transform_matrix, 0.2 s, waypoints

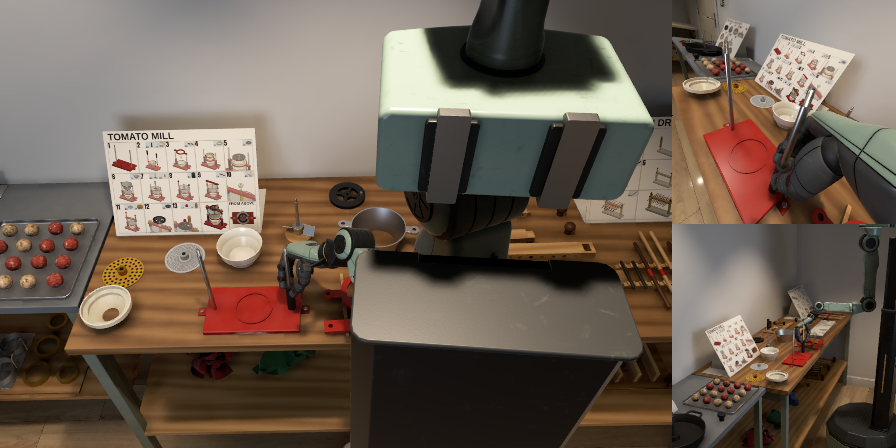R 404 297 900, -21 31 -93, 81 58 0, 13, tips 20 38 149, 31 70 150, 8 71 150, -14 50 72. Base. Camera -397 98 1948, 70 7 -72, 9 -100 -2
matrix: -0.540 0.814 -0.215 0.404 0.754 0.581 0.306 0.297 0.374 0.003 -0.928 0.900; gripper: 0.013; thumb: 0.020 0.038 0.149; index: 0.031 0.070 0.150; middle: 0.008 0.071 0.150; ring: -0.014 0.050 0.072
base: 0.000 0.000 0.000

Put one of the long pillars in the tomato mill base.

matrix: -0.540 0.812 -0.219 0.402 0.753 0.583 0.304 0.296 0.374 0.000 -0.927 0.900; gripper: 0.014; thumb: 0.019 0.037 0.149; index: 0.031 0.071 0.150; middle: 0.008 0.072 0.150
